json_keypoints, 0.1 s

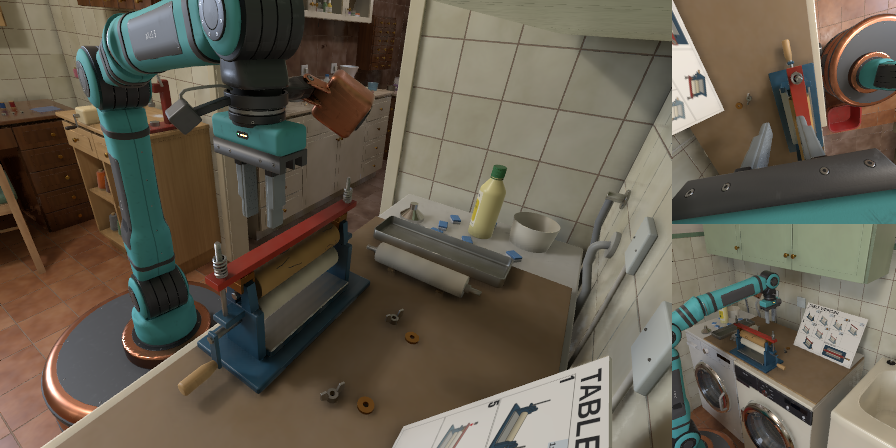R 501 -364 290, 1 0 -100, -87 49 -1, 35. Base. Camera 626 -764 510, -6 87 -49, 99 10 7
{"arm": {"points": [499.7, -364.7, 410.4, 524.7, -377.8, 290.6, 476.7, -351.1, 290.3]}, "base": [0.0, 0.0, 0.000]}

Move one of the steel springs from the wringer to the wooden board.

{"arm": {"points": [449.2, -388.2, 392.2, 473.3, -401.7, 272.2, 425.4, -375.0, 272.1]}, "base": [0.1, 0.1, 0.000]}
